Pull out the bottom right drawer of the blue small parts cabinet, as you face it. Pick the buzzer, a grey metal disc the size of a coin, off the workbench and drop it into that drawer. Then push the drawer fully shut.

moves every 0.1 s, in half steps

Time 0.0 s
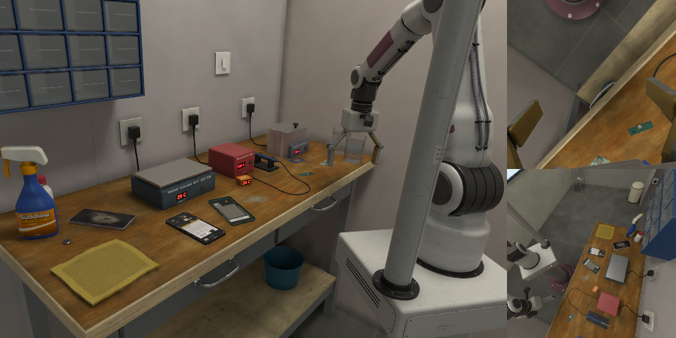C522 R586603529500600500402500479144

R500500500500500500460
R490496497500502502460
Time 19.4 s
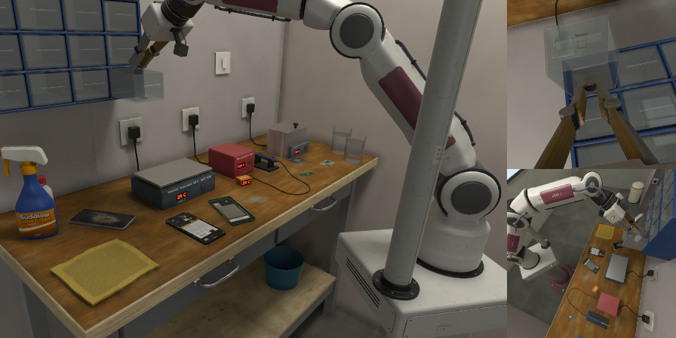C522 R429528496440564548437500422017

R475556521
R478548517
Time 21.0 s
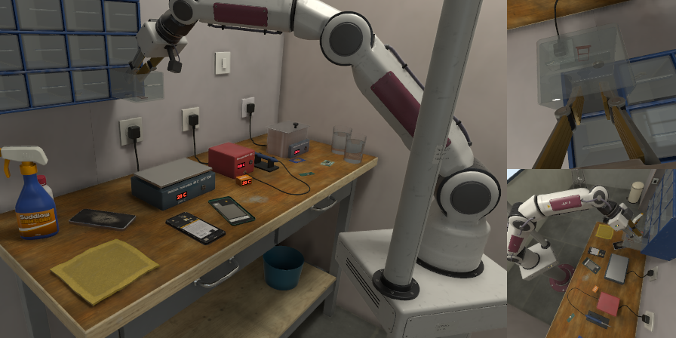C522 R425536499440564548437500422026

R525446479
R535440471502500502500
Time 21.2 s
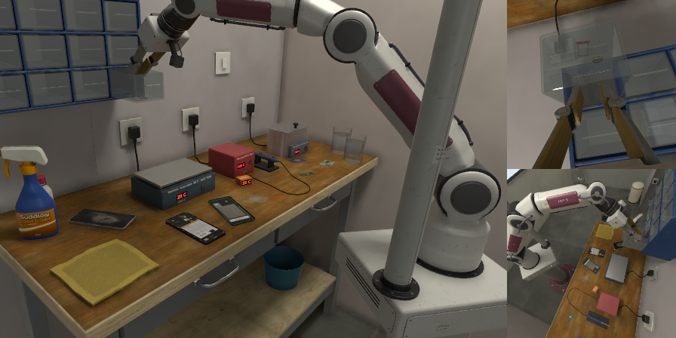C522 R427532497440564549437500422026

R540442465507502507500
R547456460509504511500
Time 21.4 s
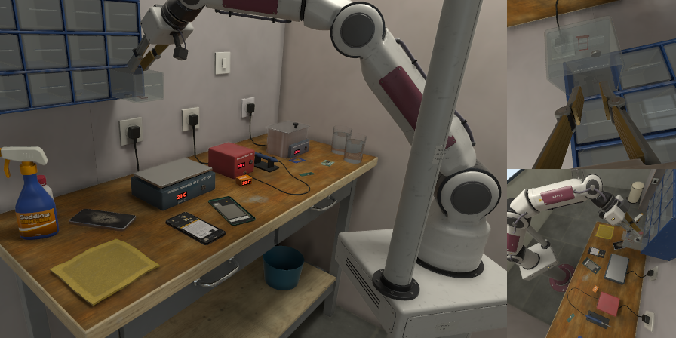C522 R430527495440563549437500422026

R551476455514506516500
R555494455514504516500
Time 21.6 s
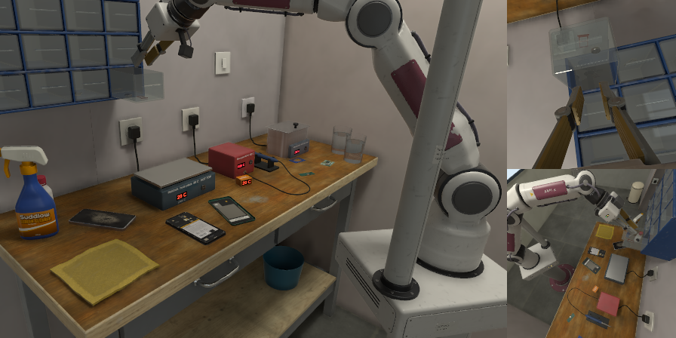C522 R434524492438559552436500424026

R552512453516502518500
R549524459514502516500
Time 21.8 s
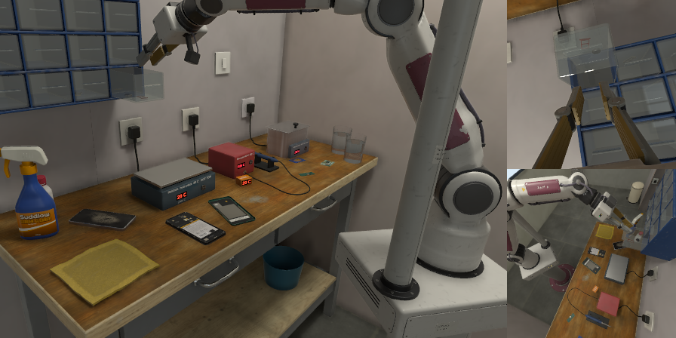C522 R438525488436553556435501424026

R542536464512500515500
R533542472510500513500
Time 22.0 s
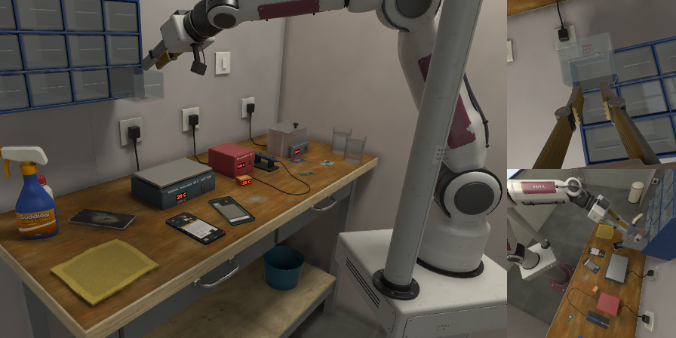C522 R442527485434548558434501424026

R525544479509498511500
R520544483507498509500
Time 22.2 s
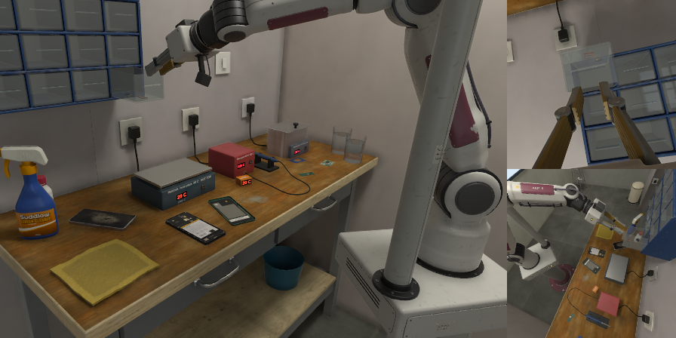C522 R444531483432544559435501424026

R517540488507498509500
R513538490505498507500
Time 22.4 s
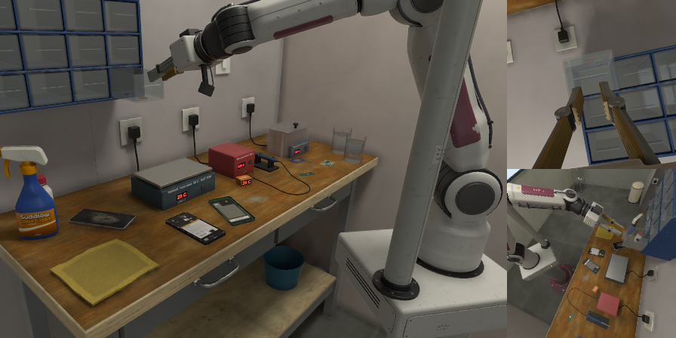C522 R445534482431541559435501424026

R509534495505498507500
R502530500505496507500
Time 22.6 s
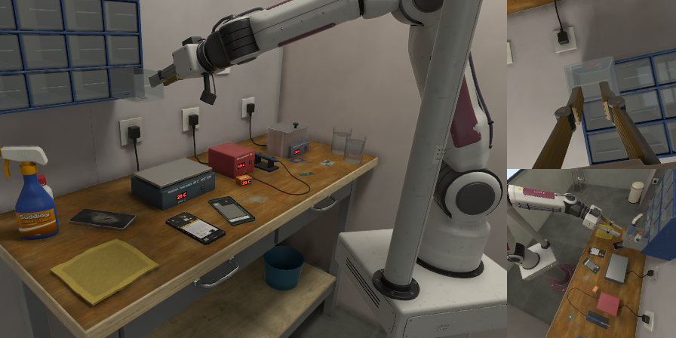C522 R446537481430539560436500424026

R493522507505496507500
R480516517
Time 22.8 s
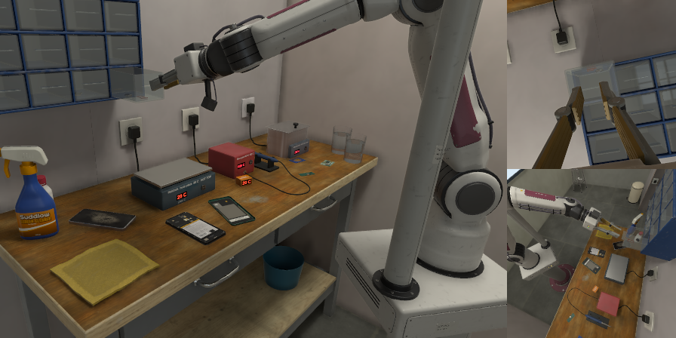C522 R446539482428536559436500423026

R467508528502498504500
R456504536
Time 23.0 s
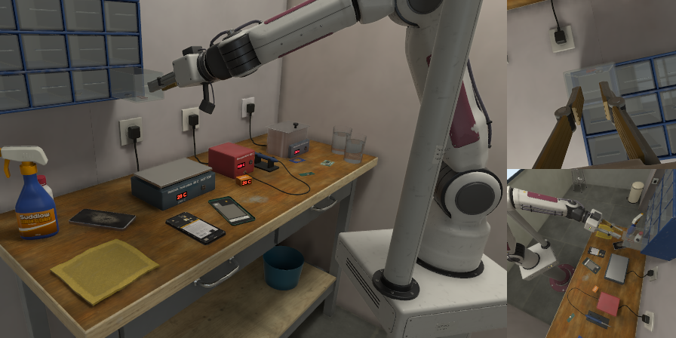C522 R444540483427535559437500422026

R451500543
R447500543
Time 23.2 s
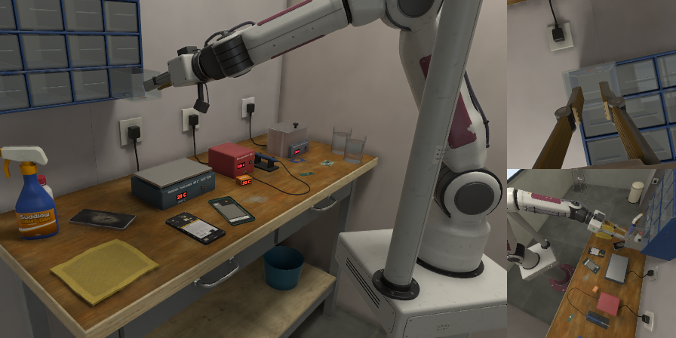C522 R440540487427534559437500422026

R445500543
R445500543
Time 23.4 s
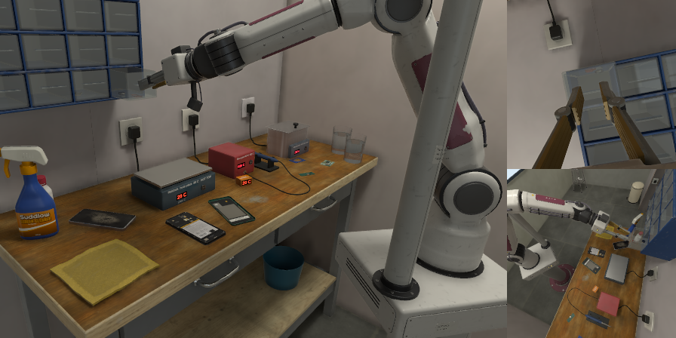C522 R436540490427535559437500422026

R447500543
R449500541
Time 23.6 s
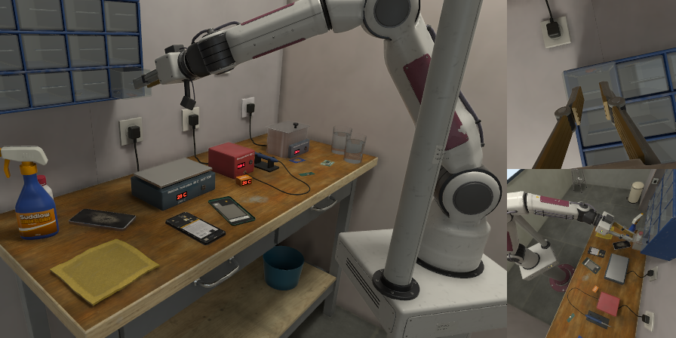C522 R432540493427535559437500422026

R451498541
R456500536
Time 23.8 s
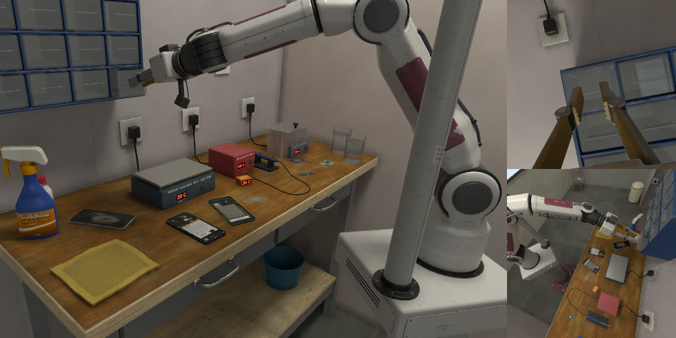C522 R428540497427535559437500422026

R465500529
R474500519
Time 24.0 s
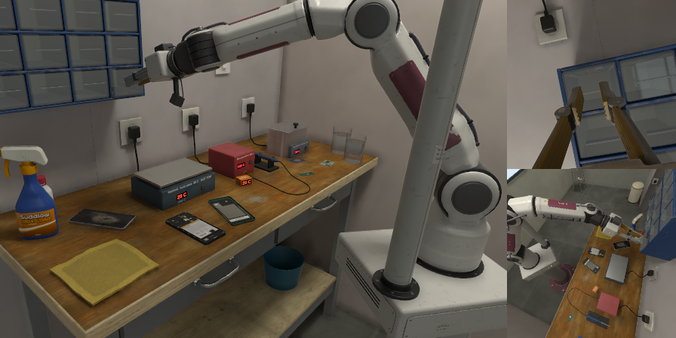C522 R425540499427535559437500422026

hold
hold
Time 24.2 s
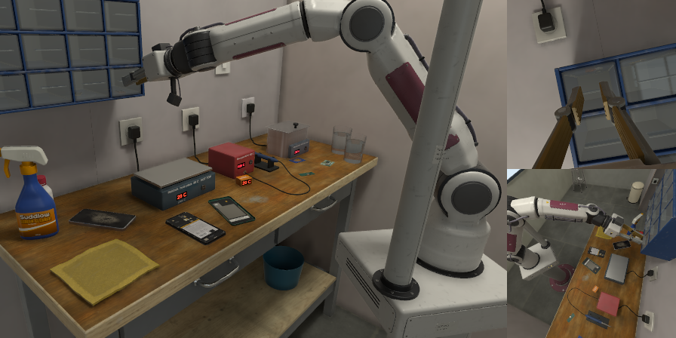C522 R423540500427534559437500422026

hold
hold
R507498495
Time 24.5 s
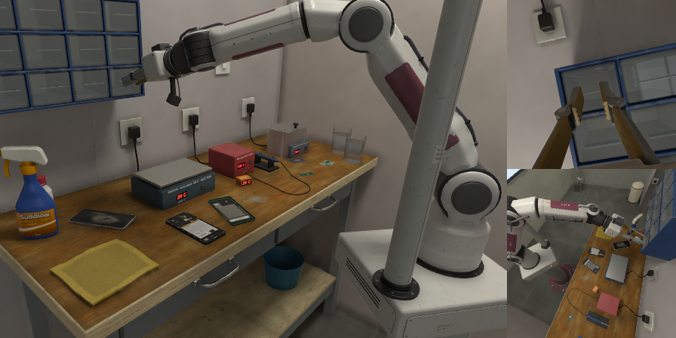C522 R423540500427534559437500422026

R518498486
R535498473
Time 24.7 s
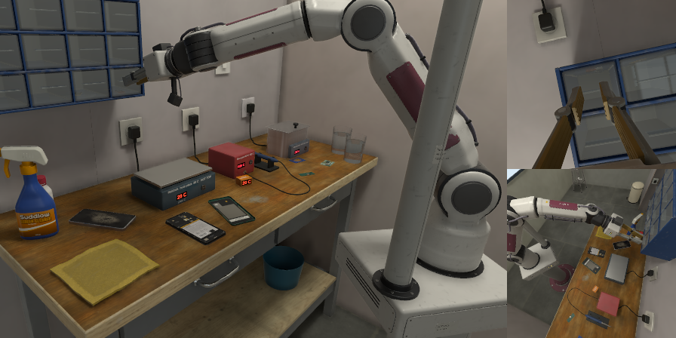C522 R424540499427534559437500422026

R546500464
R551500457
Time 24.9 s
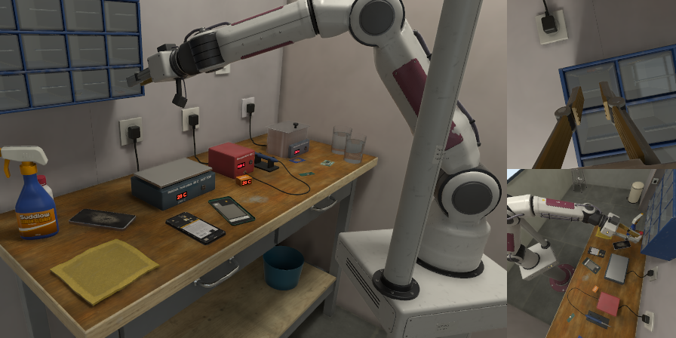C522 R428540497427534559437500422026

R551502457
R547502460
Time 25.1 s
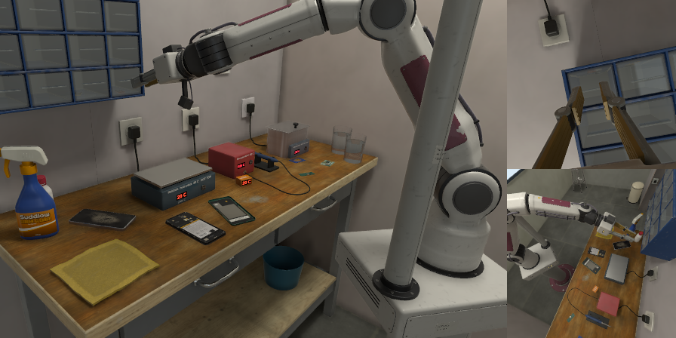C522 R432540493427534559437500422026

R540500469
R525500479
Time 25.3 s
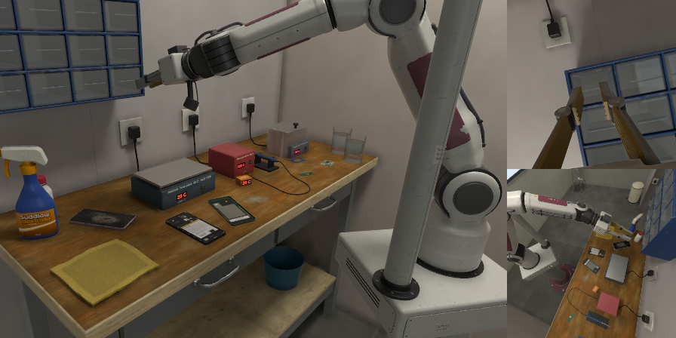C522 R435540491427534559437500422026

hold
hold
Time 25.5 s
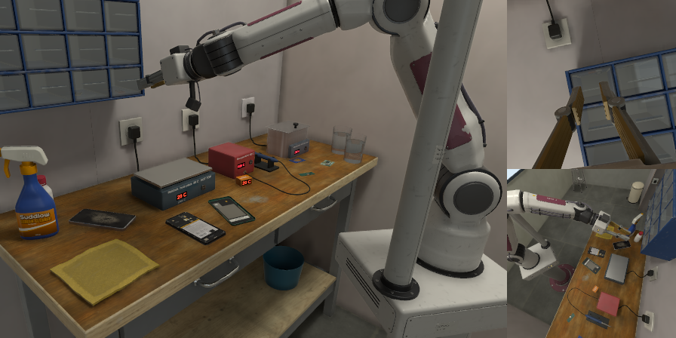C522 R436540490427534559437500422027

hold
hold
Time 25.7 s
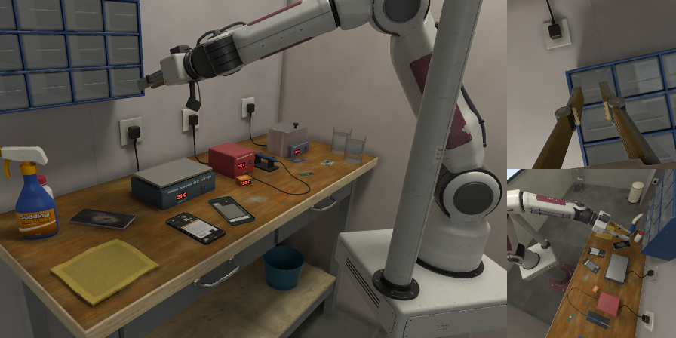C522 R436540490427534559437500422027

hold
hold
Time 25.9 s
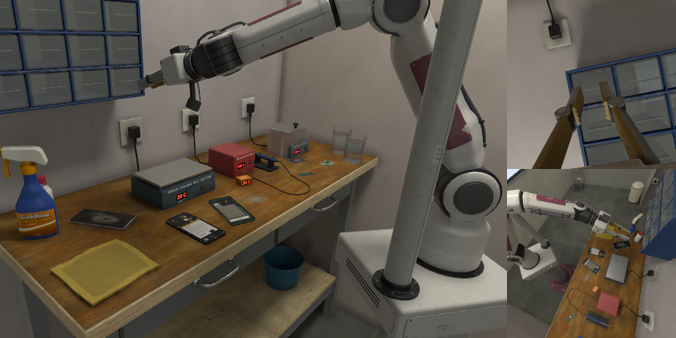C522 R436540490427534559437500422027

hold
hold
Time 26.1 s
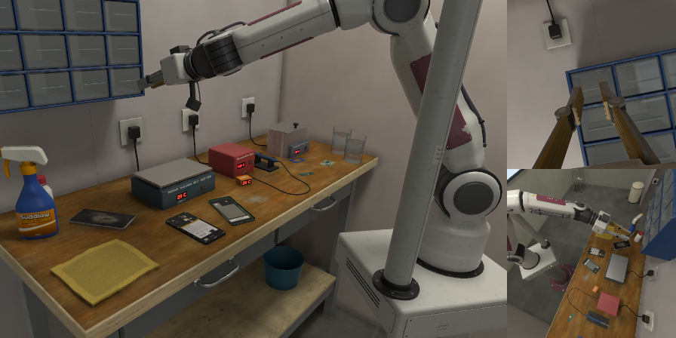C522 R436540490427534559437500422027

hold
hold
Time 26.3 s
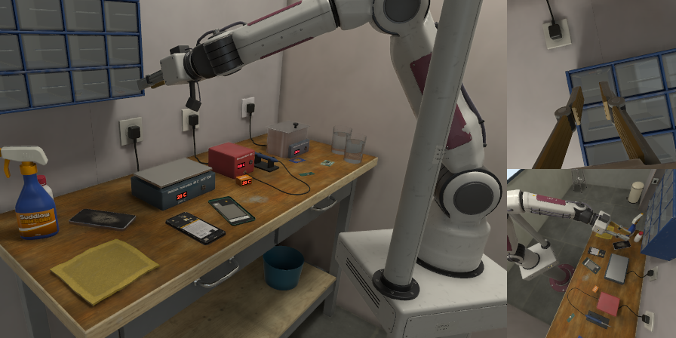C522 R436540490427534559437500422027

done
